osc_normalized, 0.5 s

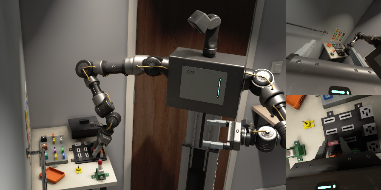R 247 -521 47, 29 -41 -87, -81 -58 0, 40. L 525 94 451, 6 -100 -7, -97 -8 23, 110. Base. Camera 1714 219 1108, -87 -28 -40, -33 94 5

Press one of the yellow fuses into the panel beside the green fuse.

[0.000, -0.023, 0.149, -0.011, 0.008, 0.000, 0.28, 0.000, 0.000, 0.000, 0.000, 0.000, 0.000, -1.00, 0.000, 0.000, 0.000]
